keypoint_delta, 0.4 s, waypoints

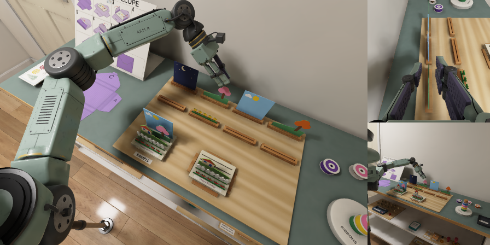R 174 432 473, 67 65 -36, -48 0 -88, 26. Base. Camera 583, 5 84 53, 100 -6 0

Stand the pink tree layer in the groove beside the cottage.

R516552492493501488506501512
